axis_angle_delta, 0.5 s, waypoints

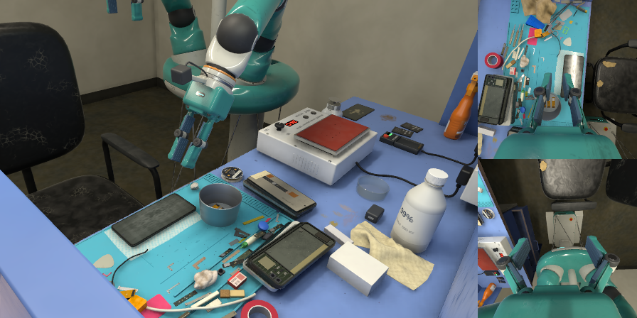R 499 83 1102, 0 0 -100, 0 -100 0, 96. L 680 511 953, 57 3 -82, 6 -100 0, 21. Camera 1037 916 1277, -67 -53 -52, -65 75 8

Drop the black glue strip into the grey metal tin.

right position: 0.0 0.0 0.0
left position: 8.4 0.3 -11.3; rotation: 0.07 -1.00 0.05 18.4; gripper: 3.1
